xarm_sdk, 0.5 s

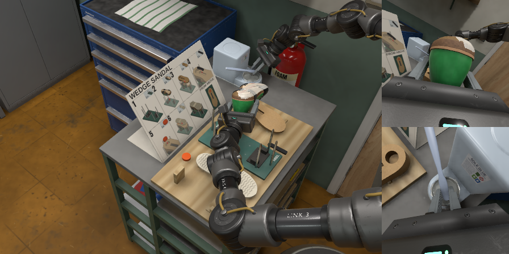R 682 -488 78, 43 34 -84, 81 -55 19, 17. L 564 -114 247, 17 -99 1, -96 -16 22, 74. Base. Camera 251 726 1096, 36 -56 -74, -85 -53 0
right.set_servo_cartesian([681.7, -487.5, 78.4, 167.1, -30.9, 62.5])
right.set_gripper_position(131)
left.set_servo_cartesian([564.2, -113.7, 246.9, 88.7, -77.1, 10.9])
left.set_gripper_position(569)
base.move(0.0, 0.0, 0.0)

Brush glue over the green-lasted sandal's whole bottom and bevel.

right.set_servo_cartesian([680.7, -486.9, 52.2, 166.9, -30.9, 62.3])
right.set_gripper_position(1)
left.set_servo_cartesian([576.5, -99.3, 252.8, -63.3, -82.2, 156.4])
left.set_gripper_position(503)
